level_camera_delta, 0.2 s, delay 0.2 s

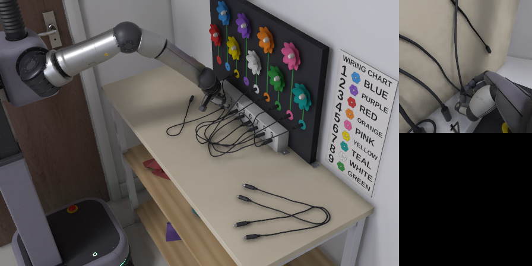R 40 984 1399, 68 73 4, -46 38 80, 3, tips 15 27 91, 16 47 92, 6 38 53, -9 36 47. Base. Camera 1013, -3 62 79, 100 6 0

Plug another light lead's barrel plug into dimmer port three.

R500500500500500500497t501511495i502491495m500500500r500500500 B500500500
